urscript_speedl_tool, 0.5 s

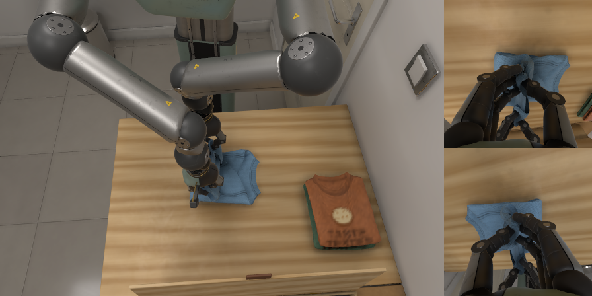R -63 834 321, 7 100 7, -100 6 8, 5, tips 0 -14 145, 23 0 146, 0 9 147, -23 0 146. L -56 835 448, 7 99 -8, 99 -8 -7, 5, tips 0 14 145, 23 -3 146, 0 -9 147, -23 0 146. Base. Camera 925, -2 88 47, 100 2 0

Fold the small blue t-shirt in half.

speedl(in_tool([0.006, -0.079, 0.076, 0.14, 0.00, 0.00]), a=5) # right
rq_move(255) # right
set_thumb([0.000, 0.000, 0.000]) # right
set_index([0.000, 0.000, 0.000]) # right
set_middle([0.000, 0.000, 0.000]) # right
set_ring([0.000, 0.000, 0.000]) # right
speedl(in_tool([0.006, 0.077, 0.077, -0.13, 0.00, 0.00]), a=5) # left
rq_move(255) # left
set_thumb([0.000, 0.000, 0.000]) # left
set_index([0.000, 0.000, 0.000]) # left
set_middle([0.000, 0.000, 0.000]) # left
set_ring([0.000, 0.000, 0.000]) # left
set_base([0.000, 0.000, 0.000])
